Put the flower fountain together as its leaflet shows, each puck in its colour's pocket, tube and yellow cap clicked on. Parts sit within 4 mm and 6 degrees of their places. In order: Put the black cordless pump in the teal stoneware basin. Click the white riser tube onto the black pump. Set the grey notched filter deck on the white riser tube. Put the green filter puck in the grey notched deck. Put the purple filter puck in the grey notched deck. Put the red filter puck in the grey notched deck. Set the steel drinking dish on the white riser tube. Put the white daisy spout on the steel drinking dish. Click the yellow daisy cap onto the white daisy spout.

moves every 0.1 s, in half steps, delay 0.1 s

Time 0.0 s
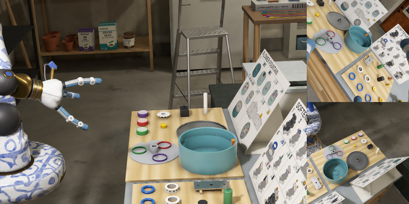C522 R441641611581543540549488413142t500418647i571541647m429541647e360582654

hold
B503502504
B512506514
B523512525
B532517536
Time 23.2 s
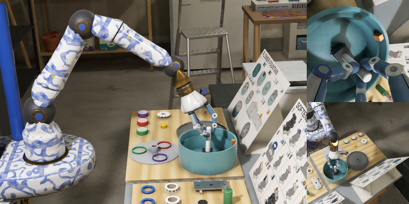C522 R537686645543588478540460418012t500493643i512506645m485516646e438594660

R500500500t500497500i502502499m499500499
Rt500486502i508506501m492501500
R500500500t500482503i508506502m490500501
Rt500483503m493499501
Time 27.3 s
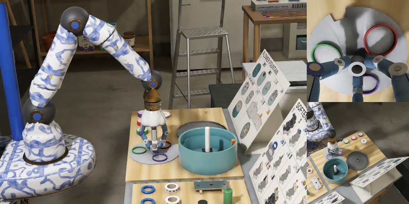C522 R491708664500600500588500452025t500479647i517510647m482510647e432590657

Rm514492493
hold
R500496500
R500474500500506500500
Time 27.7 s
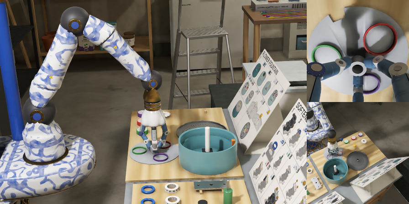C522 R491708664500600500588500452024t500480647i517509646m483511647e432590657

R500448500500516500500
R504420499500534500500
R509404498500550500500i488494494m513491493
R510406493499556501500t500512495i486494493m515490492
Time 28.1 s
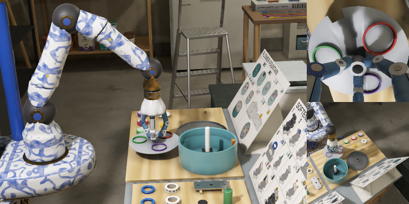C522 R492693664500600500574500433023t500480647i517509646m484511647e424586657

R513412493499560501500t500513494i484493492m516489491
R519422491500560500500t500514494m517488490
R524428491500560500500
R532436487499560501500t500513494
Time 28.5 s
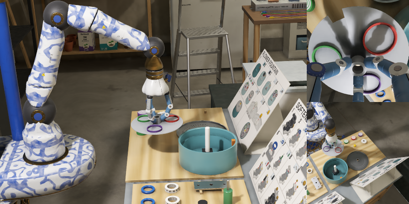C522 R495675662500600500538500407023t500481647i517510646m484510647e419585657

R540446482499558501500
R551458475500560500500
R558472474500560500500
R564488472500560500500
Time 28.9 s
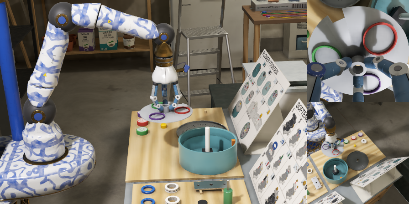C522 R505665657500600500494500400023t500481647i517510646m484510647e426587657

R568502470500560500500e561528493
R571514468499558499500
R572522466499558499500
R579528465499558499500
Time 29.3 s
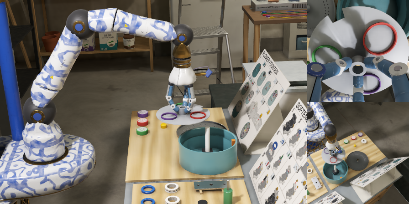C522 R520667651499600500451500413023t500481647i517510646m484510647e441595656

R585530463500556497500
R572522466500542497500
R549512477499526499500
R525504488499512499500
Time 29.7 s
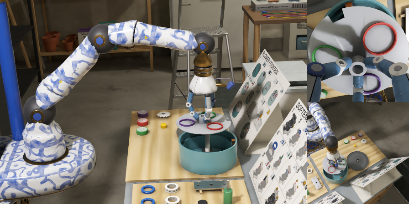C522 R535672644499600500426500433023t500481647i517510646m484510647e455607654

R510502496
hold
hold
hold
hold
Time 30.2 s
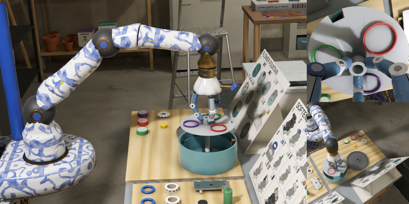C522 R536672643500600500425500434023t500481647i517510646m484510647e456608654

R500498500
R501496501
Rt501513494i484494492m518488489
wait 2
R497506500503504500500
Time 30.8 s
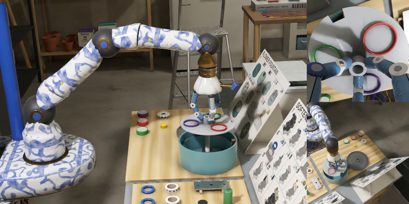C522 R537672643500600500425500433023t500481646i517510646m484510647e456608654

R497510500503510500500
R499512499503510500500
R500510500503508500500
R500510500503504500500
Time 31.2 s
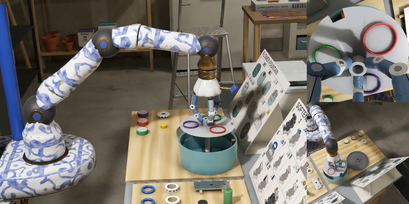C522 R536674643500600502422501438023t500481646i517510646m484510647e456608654

R499510501
R499512501
R500516500
R500526500
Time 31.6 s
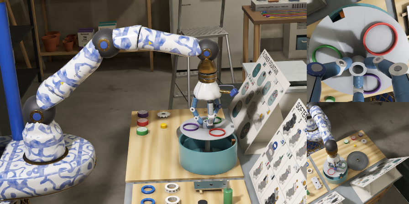C522 R536677644500600503421502439023t500481646i517510646m484510647e456609654

R500532500
R500534500
R499534499
R497528500
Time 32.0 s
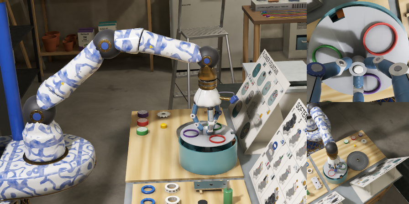C522 R536684644500600503421502439023t500481646i517510646m484510647e457610654

R499520501
R499514501
R500512500
R500514500
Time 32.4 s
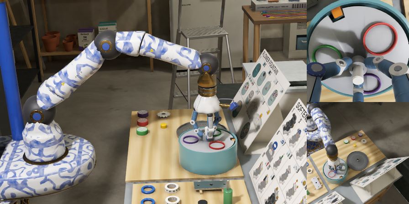C522 R536689644500600503421502439023t500481646i517510646m484510647e458610654

R500516500
R500516500
R500514500
R500510500
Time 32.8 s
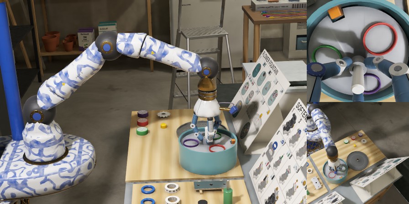C522 R536692644500600503421502439023t500481646i517510646m484510647e459611654

R500506500
hold
hold
R500498497
hold
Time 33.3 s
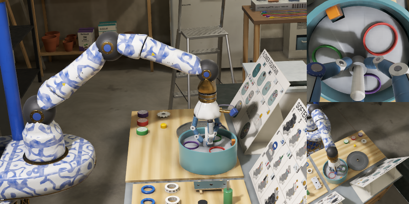C522 R536693644500600503421502439023t500481646i517510646m484510647e459611654

Rt501513494i484494493m519488489
R500500500t501513494
Rt501513494
Rt501513494
Rt501513494
Rt501513494
Rt501510496i488496495m514491492
Rt500503499i496498499m505497498
Rt500499500i501500500m499500500
Rt500499500i501501500m499500500
Rt500498500i501501500m499501500
Rt500498500i502501500m498501500
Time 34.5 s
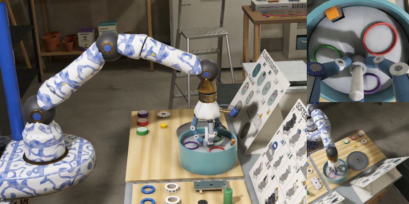C522 R536693643500600503421502439028t500478647i519511647m482512647e459611654

Rt500494500i505503500m495503500
Ri505503500m494502500
Ri504502500
hold
hold
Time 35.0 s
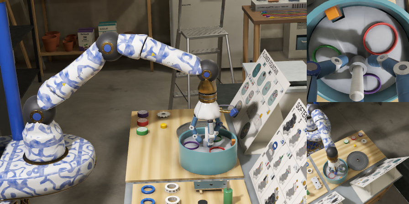C522 R536693643500600503421502439040t500473647i524514647m476514647e459611654

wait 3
R500472500t500495500i504502500m496502500
R499444501t500489500i509505500m492505500
R493422507500496497500t500486500i512507500m488507500
R484416518499492493500
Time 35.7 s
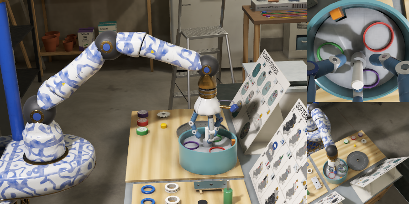C522 R536686644501600503421502439053t500465647i529517647m471517647e456608654

R466444534498488480500
R453480549496482466500
R447500551495480459500
R450508546495480456500
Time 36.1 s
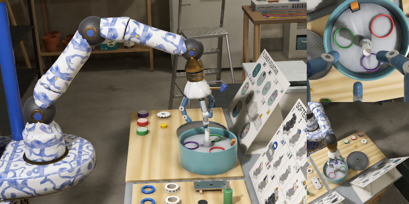C522 R529676652519598502430515430069t500458647i536521647m463521647e436592658

R451512545495478453500
R450516546494476454500
R444520551492472456500
R439524558490466460500
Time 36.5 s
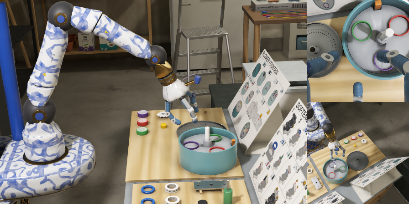C522 R520679662550586503451532419069t500458647i537521647m463522647e416584658

R433528566487460474500
R430532572483458491500
R430534575483456502500
R432534576481456512500
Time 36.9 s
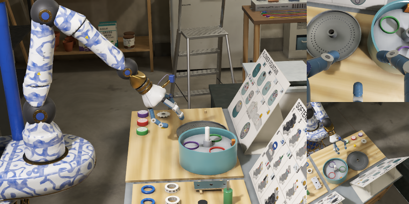C522 R506685677561578512483528406069t500458647i537521647m463522647e408582658

R439532569480458526500
R448530564480464540500
R456528556478470547500
R458530555476472551500
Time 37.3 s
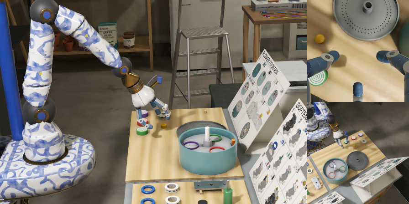C522 R492693691540591514507513401069t500458647i537521647m463522647e412583661

R456534556476474551500
R455538557478474547500
R460536548484480533500e559526532
R470528535492486518500
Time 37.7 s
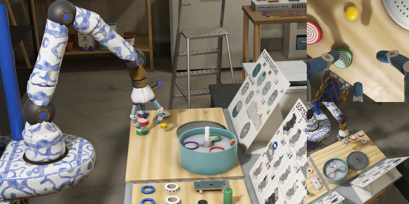C522 R481701703503600501525500403069t500458647i537521647m463522647e425588669

R484516518497494508500
hold
hold
hold
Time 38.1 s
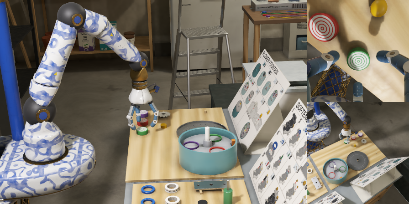C522 R479704706500600500528500404069t500458647i537521647m463522647e427589671

hold
R501510499t500504500i498498500m503498500
R501520499t500506500i496497500m505497500
R501524499i496497500
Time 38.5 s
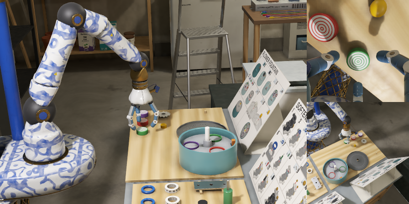C522 R479705705500600500528500404066t500459647i536521647m464521647e429590671

R499522499t500506500i495498500m505497500
R499514499t500506500i495498500m506497500
R500508500t500506500i495498500m506497500
Rt500506500i495497500m506497500
